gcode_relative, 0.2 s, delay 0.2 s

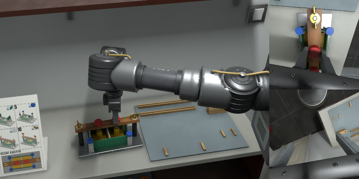R 381 -62 450, 0 0 -100, 0 100 0, 110. L 376 626 131, 0 0 -100, -100 -4 0, 31. Base. Camera -712 527 1066, 81 2 -59, 1 -100 -1

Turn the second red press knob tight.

T2 G91 G1 X0.1 Y0.4 Z-0.3 A-0.1 B0.0 C1.8 S40.7
